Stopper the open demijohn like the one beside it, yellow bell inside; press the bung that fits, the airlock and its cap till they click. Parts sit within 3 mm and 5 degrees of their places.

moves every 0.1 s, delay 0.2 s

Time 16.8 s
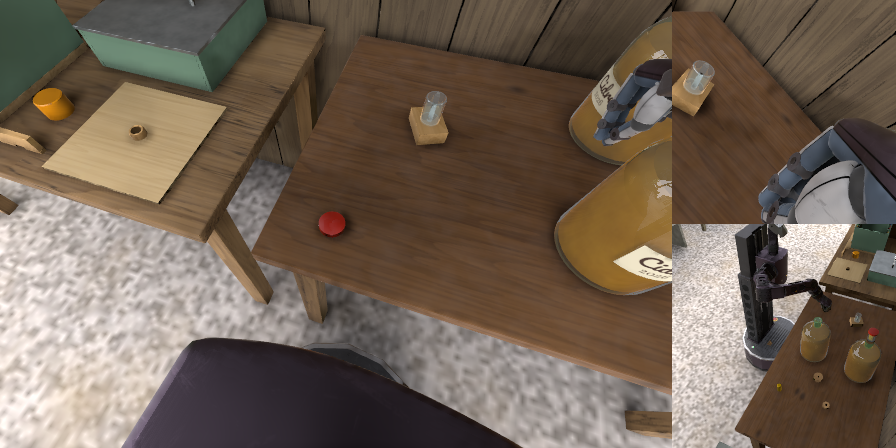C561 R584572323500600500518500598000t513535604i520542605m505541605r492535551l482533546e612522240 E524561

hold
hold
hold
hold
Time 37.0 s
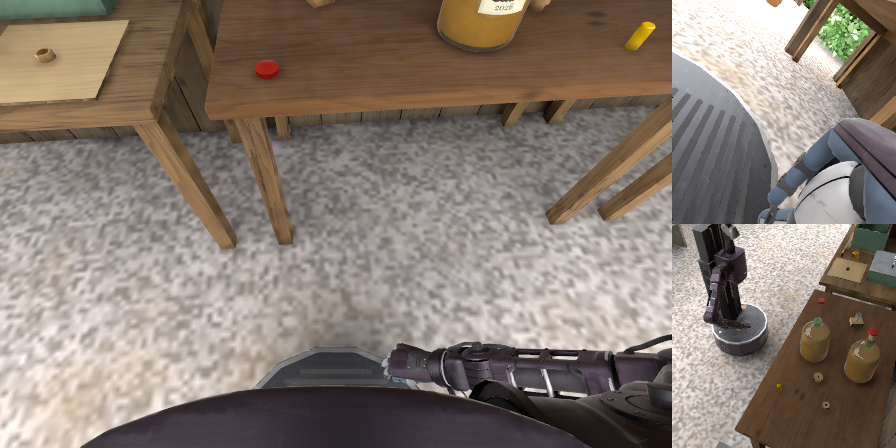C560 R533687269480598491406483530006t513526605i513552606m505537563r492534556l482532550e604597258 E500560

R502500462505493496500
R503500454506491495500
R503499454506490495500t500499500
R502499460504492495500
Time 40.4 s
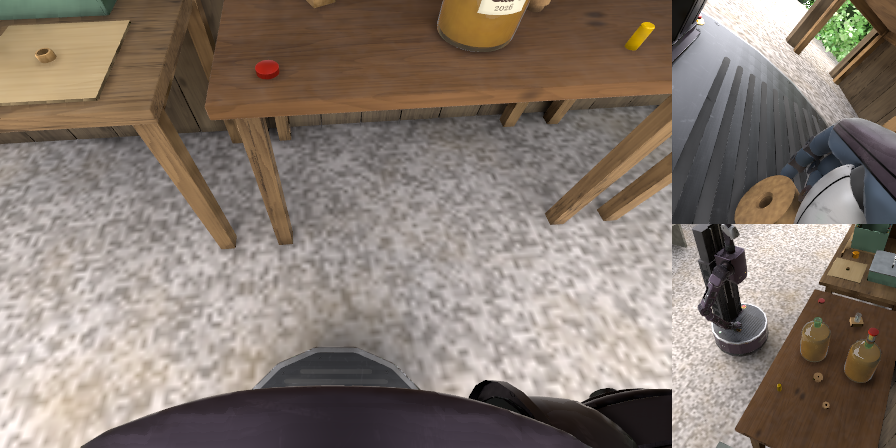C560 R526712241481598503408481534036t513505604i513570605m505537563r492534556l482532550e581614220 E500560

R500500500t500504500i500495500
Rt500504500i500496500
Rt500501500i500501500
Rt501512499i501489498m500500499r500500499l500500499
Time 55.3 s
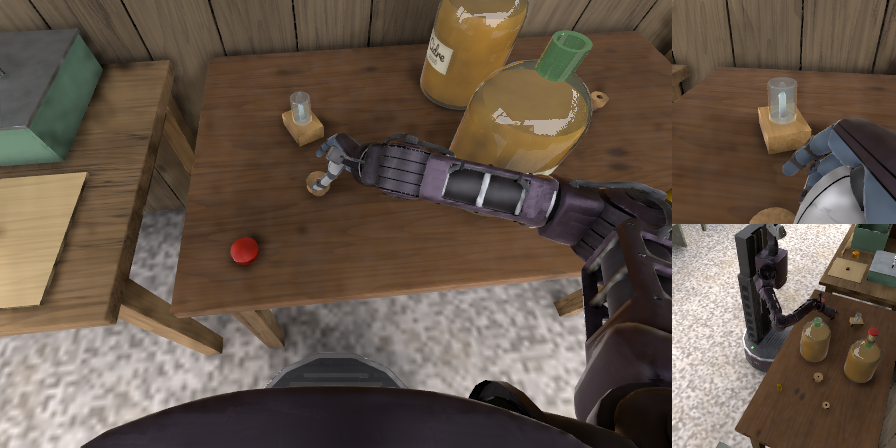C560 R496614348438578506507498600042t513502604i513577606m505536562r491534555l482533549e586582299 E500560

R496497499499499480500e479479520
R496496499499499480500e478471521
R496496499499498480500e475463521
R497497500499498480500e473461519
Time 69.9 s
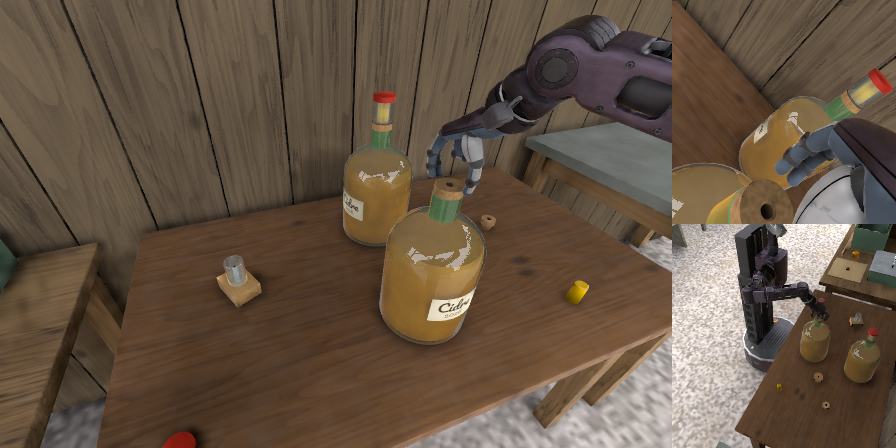C537 R547558362500600500453500588053t513506605i520572606m505572605r491534555l482532549e599529290 E487537

hold
Rt500511500i500489500m500488500
hold
Rt500511500i500489500m500488500
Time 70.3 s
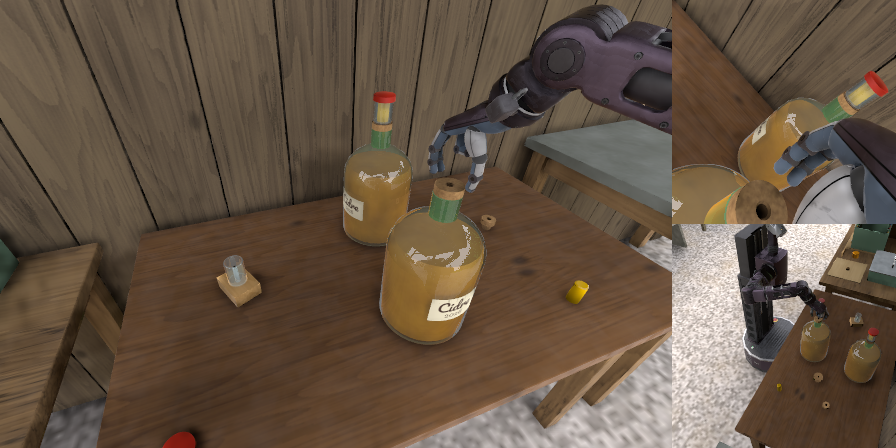C537 R547557361500600500453500588053t513506605i520572606m505572606r491534555l482533550e599529290 E487537

Rt500503500i500494500
Rt500503500
Rt500502499i499497499m500498499
Rt501512497i499493498m500495498r500500499l500500499
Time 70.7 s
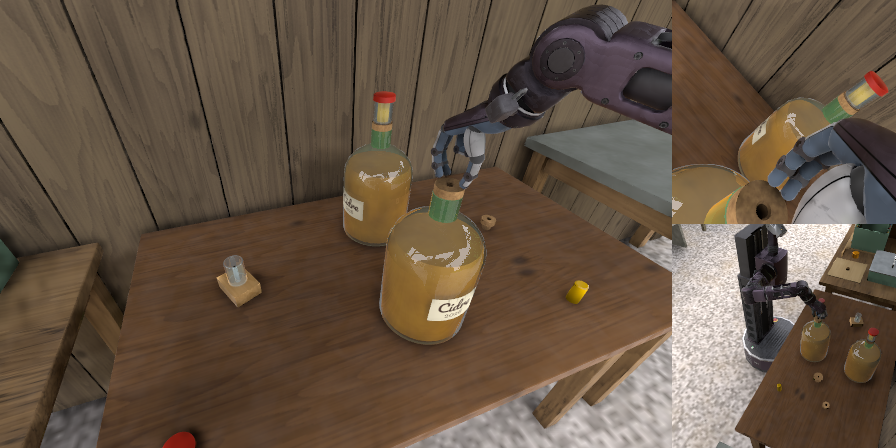C537 R547557361500600500453500588028t513517605i520559606m505558606r491534555l482533550e599529290 E487537

Rt500504499i500498499m500498499r501500500l501500500
R499501499t501510498i500496499m500496499r500500499l501501499
R499504499t499496501i500504501m500503501r500500501l500500501
R499507500
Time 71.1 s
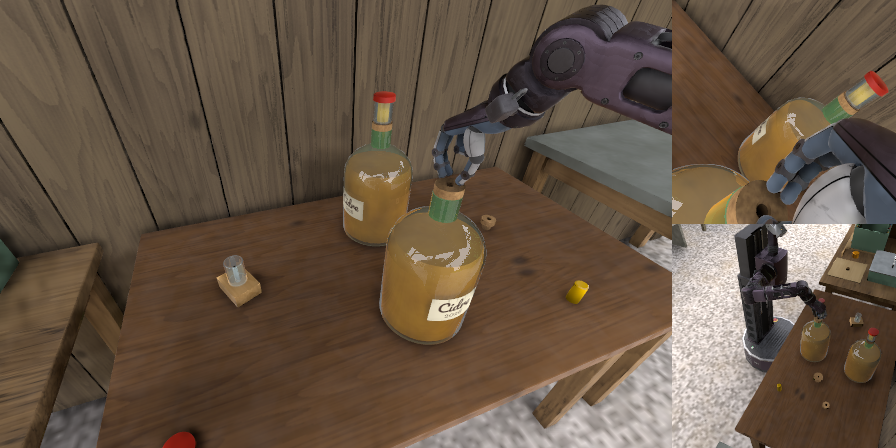C537 R547557361500600500453500588017t513525603i520554604m505554604r492534555l482533549e599529290 E487537

R499508500l500500501
R499510499t500497501
R500514499m500502501
R500517500t500496501i501502501m500502501
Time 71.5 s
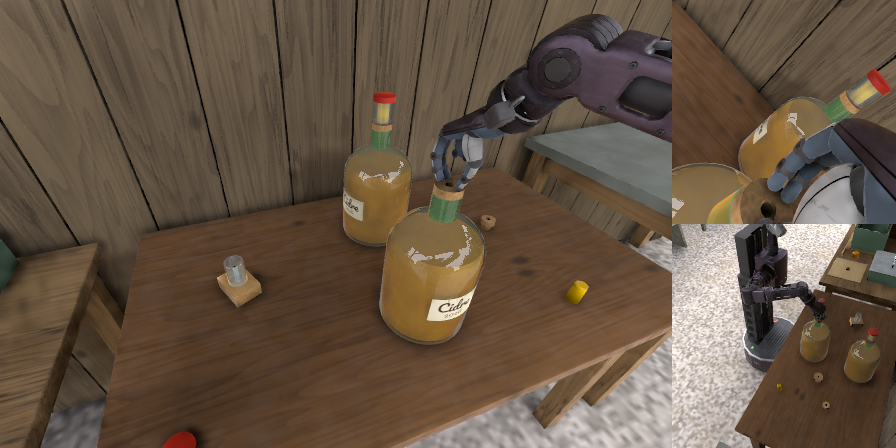C537 R547559362500600500453499588020t512524603i519556605m505556605r492534556l482533550e599530291 E487537

R500520501i501502501m500502501
R500521501t501495502m500503501
Rt501494502i501502501
Rt501493502
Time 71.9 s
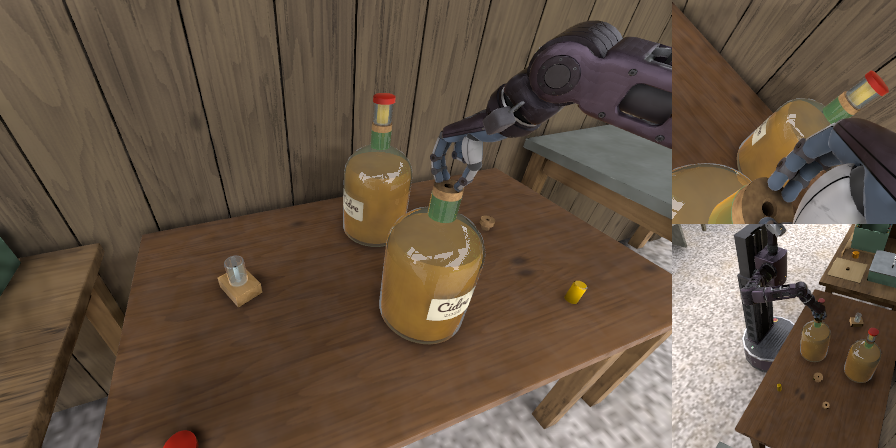C537 R547559362499600502453498588020t512524603i519557605m505557605r492534556l482533550e600531291 E487537

Rt501491503
Ri502502501
R500520502t502483502i502510501m501509501
R500516502t502470500i502521500m501520500
R500509502t503467499i501524499m501522500
R500496501t503464498i501525498e498494499
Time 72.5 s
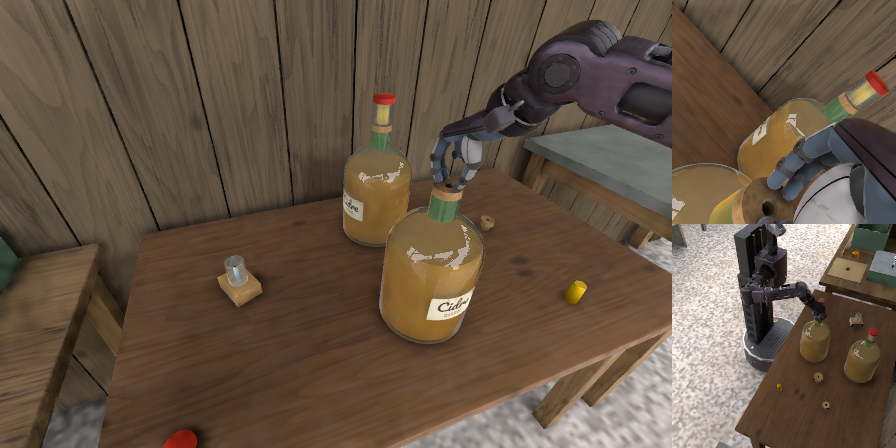C537 R547559362499600501453498588021t512525604i520557605m505559605r492534556l482533550e600530292 E487537

R499480500t502479498i499505499m499501500
R492469499t499505501i499495501m499494500
R483476500t498513502i499492501
R471488504t498512501
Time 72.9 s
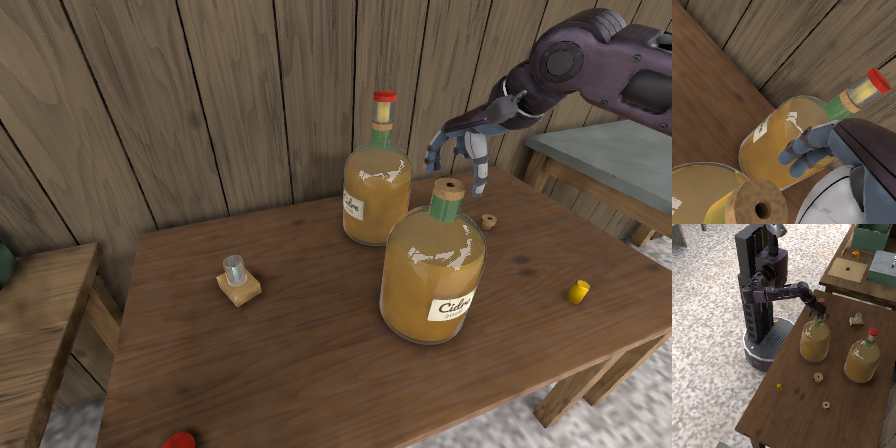C537 R547558361500600499453501588075t515493603i521581604m506580605r492534556l482533550e598528290 E487537

R460499507
R450508508e472485518
R444514508e468486520
R444518508e466490521
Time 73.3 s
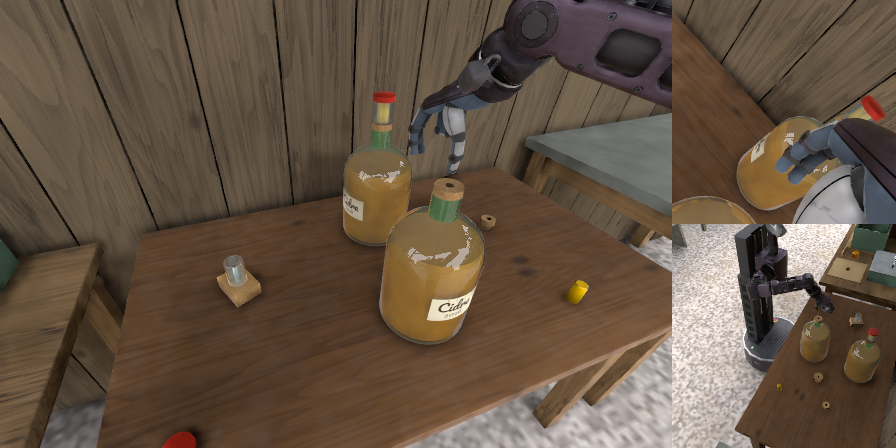C537 R537550363500600500453500588056t513505604i520574605m505574605r492534556l482533550e591522295 E487537

R445521508e464495522
R446523508e461497521
R446524507e460500520
R447526507e458503520
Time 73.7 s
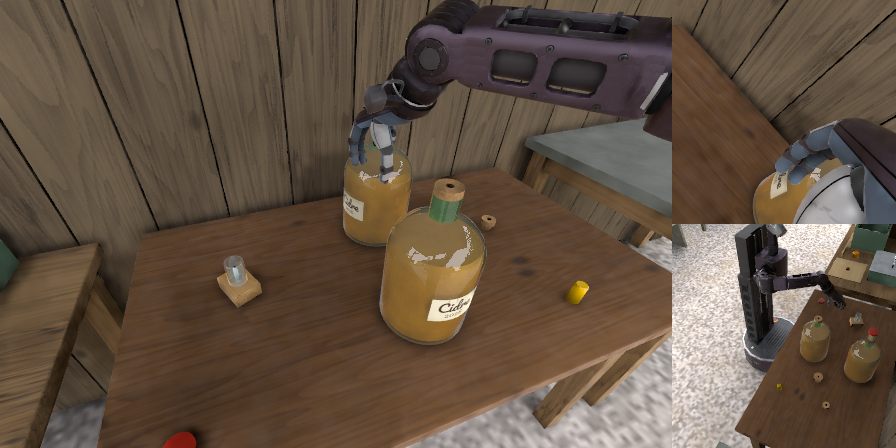C537 R514557367500600499453501588055t512506604i520574605m505574605r492534556l482533550e577518304 E487537

R447527507e456506519
R449528507e455509517
R449529507e454513515
R450530507e453517514
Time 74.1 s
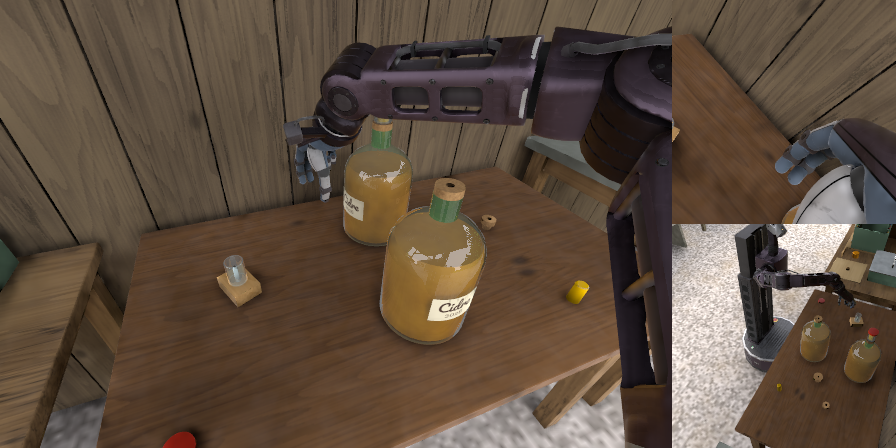C537 R495566370500600499453501588055t512506604i520574605m505574605r492534556l482533550e559518312 E487537

R450531507
R451533507e455531511
R453535507e455535508
R458536506501500500500
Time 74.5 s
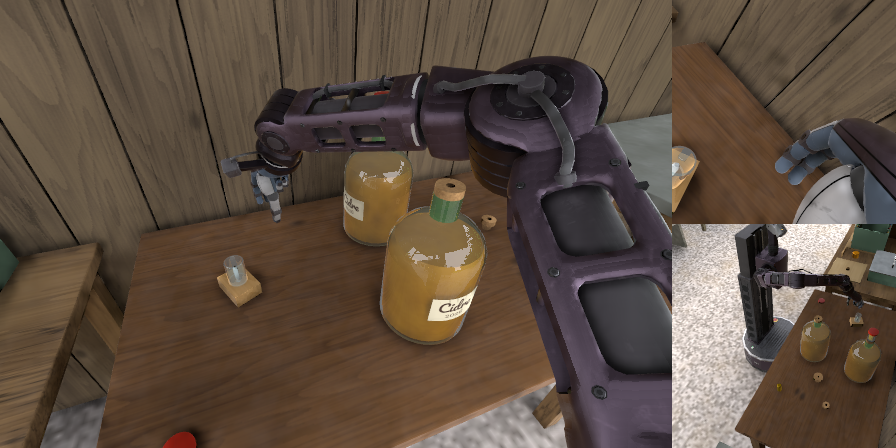C537 R472581374500600499453501588055t512506604i520574605m505574605r492534556l482533550e539525318 E487537

R464536505
R476536503
R488534502
R497526500
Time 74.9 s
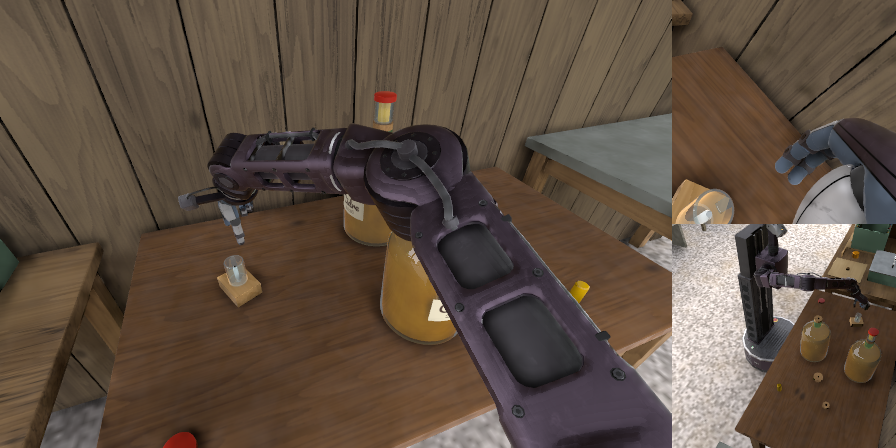C537 R454596377500600499453501588055t512506604i520574605m505574605r492534556l482533550e521539320 E487537

R499517499
R500507499
hold
hold
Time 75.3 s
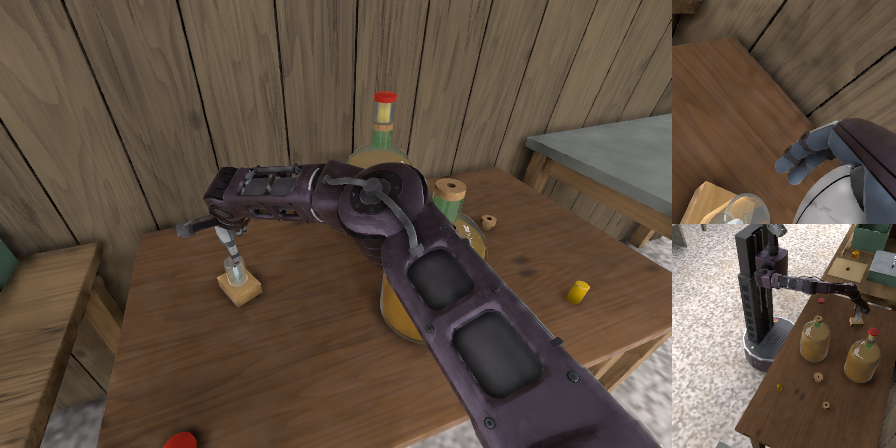C537 R451607377500600500453500588055t512506604i520574605m505574605r492534556l482533550e517547320 E487537

hold
hold
hold
R501500499
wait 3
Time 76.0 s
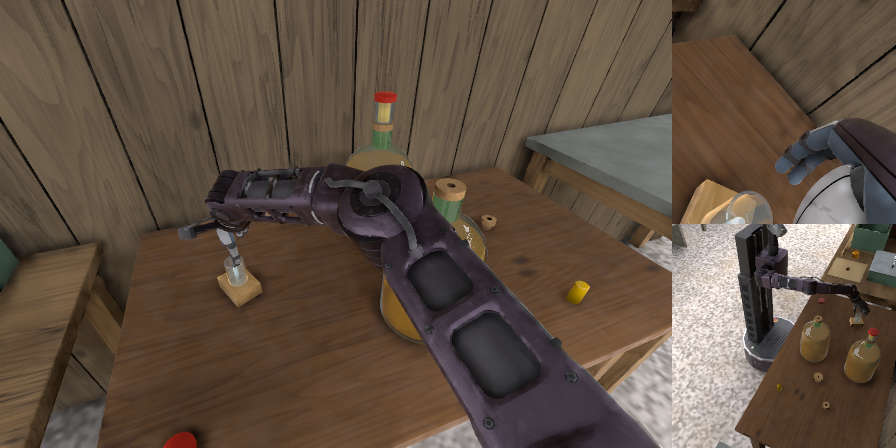C537 R451608377500600500453500588055t512506604i520574605m505574605r492534556l482533550e517548320 E487537

R499505498
R499511496
R499517496
R499518498
R499517499
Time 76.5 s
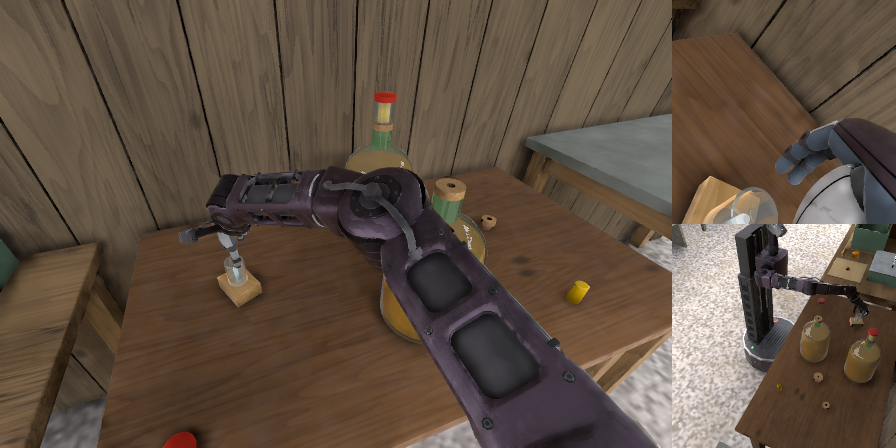C537 R451610377500600500453500588055t512506604i520574605m505574605r492534556l482533550e517549320 E487537

R500514499
R500508499
hold
hold
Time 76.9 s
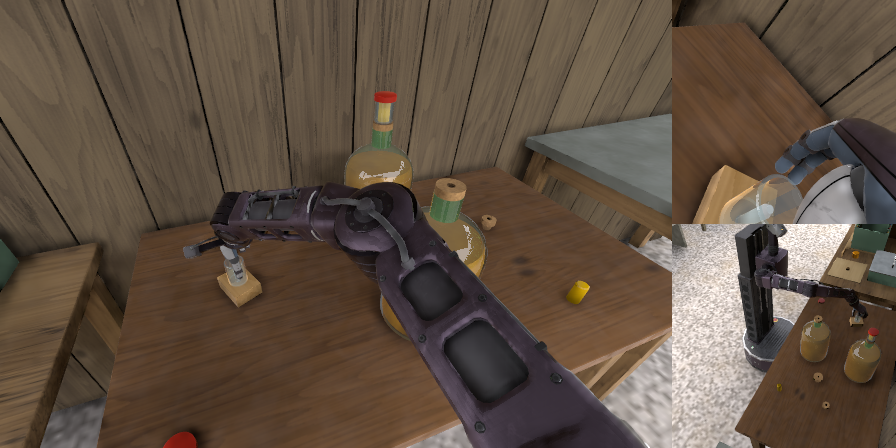C537 R451617376500600500453500588055t512506604i520574605m505574605r492534556l482533550e516553320 E487537

Rt500505500i500494500m500495500
hold
Rt500505500i500494500m500495500
Rt500505500i500495500m500495500
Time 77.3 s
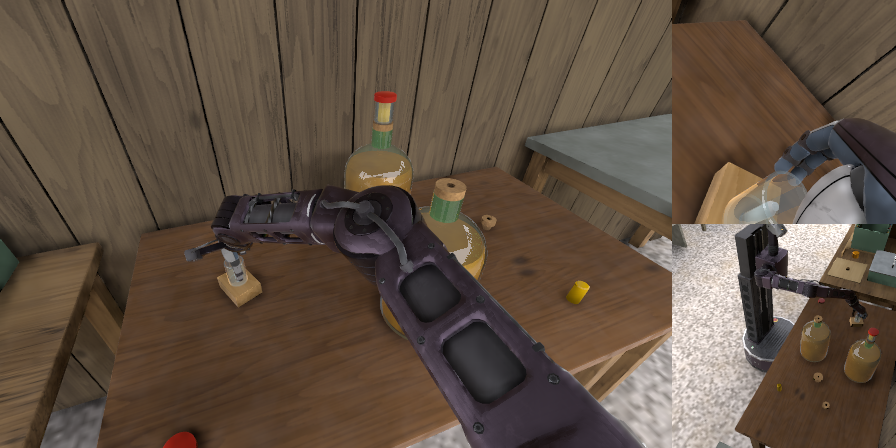C537 R451618376500600500453500588050t512508604i520570605m505571605r492534556l482533550e516554320 E487537

Rt500504500i500495500m500495500
Rt500504500i500495500m500495500
Rt500504500i500496500m500495500
Rt500504500i500498500m500495500
